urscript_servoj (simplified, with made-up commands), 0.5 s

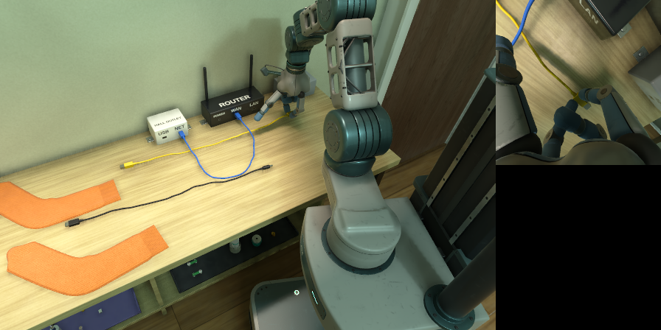R joints 95 -10 32 105 0 44 74, 75 -554 806, 0 0 -100, -94 -34 0, 84, tips 0 -126 136, 14 0 158, 0 -23 98, -14 0 158. Torso joints 535. Base. Camera 371 372 1551, -12 -68 -73, -99 14 2
servoj([1.6602, -0.1704, 0.5514, 1.8337, 0.0053, 0.7598, 1.2970])
rq_move(122)
set_thumb([0.000, -0.126, 0.136])
set_index([0.014, 0.000, 0.158])
set_middle([0.000, -0.023, 0.098])
set_ring([-0.014, 0.000, 0.158])
set_torso([0.535])
set_base([0.000, 0.000, 0.0000])

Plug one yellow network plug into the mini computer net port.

servoj([1.7519, -0.2148, 0.5617, 1.7602, 0.0056, 0.8195, 0.7794])
set_index([0.006, 0.000, 0.154])
set_ring([-0.007, 0.000, 0.154])
set_base([0.000, 0.000, -0.0003])
